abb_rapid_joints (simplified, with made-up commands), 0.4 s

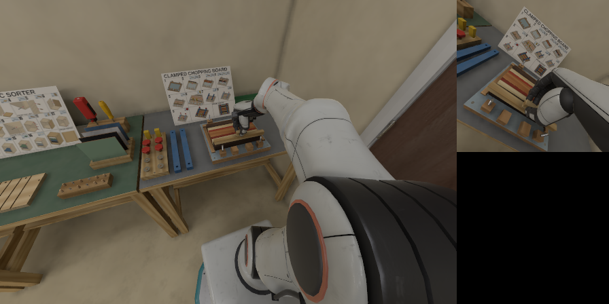R joints 23 -16 123 16 42 -51, 532 -111 138, 9 0 -100, 100 1 9, 12, tips 22 52 175, 34 85 177, 9 85 177, -14 60 79, -31 60 73. Torso joints 369. Base. Head -19 47. Camera 16 130 595, 65 -22 -73, -33 -94 0
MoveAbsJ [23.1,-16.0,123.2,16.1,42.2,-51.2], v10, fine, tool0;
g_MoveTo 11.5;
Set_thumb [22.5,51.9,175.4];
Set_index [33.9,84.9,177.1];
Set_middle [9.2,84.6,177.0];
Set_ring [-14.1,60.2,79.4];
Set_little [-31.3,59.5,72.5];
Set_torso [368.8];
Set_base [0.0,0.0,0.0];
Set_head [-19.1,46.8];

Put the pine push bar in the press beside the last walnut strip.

MoveAbsJ [22.7,-15.4,125.6,17.6,38.4,-50.9], v60, fine, tool0;
g_MoveTo 0.0;
Set_thumb [26.0,86.9,160.2];
Set_index [30.9,68.2,170.1];
Set_middle [7.9,66.9,168.9];
Set_ring [-14.3,60.6,79.0];
Set_little [-30.8,59.5,72.6];
Set_base [0.1,0.0,0.0];
